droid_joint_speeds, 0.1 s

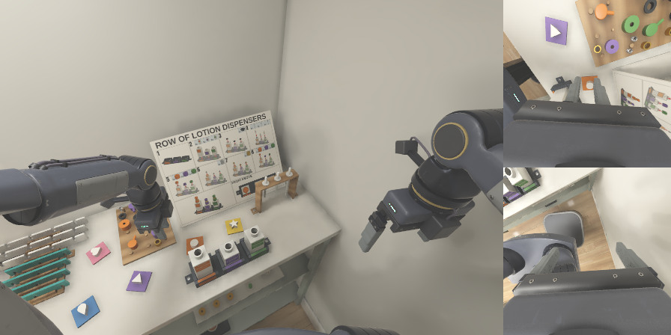R joints 9 -27 5 113 -17 93 -5, 218 -309 312, 0 0 -100, 0 -100 0, 110. L joints -16 26 -7 105 -20 55 106, 435 167 126, -1 0 -100, 99 -12 -1, 24. Torso joints 529. Base. Camera 52 -15 697, 71 -12 -69, -17 -98 0

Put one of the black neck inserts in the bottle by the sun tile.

[0.00, 0.00, 0.00, 0.00, 0.00, 0.00, 0.00, 0.00, 0.52, 0.16, -0.04, -0.10, -0.09, -0.28, -0.91, 0.78, 0.000, 0.000, 0.000, 0.00]
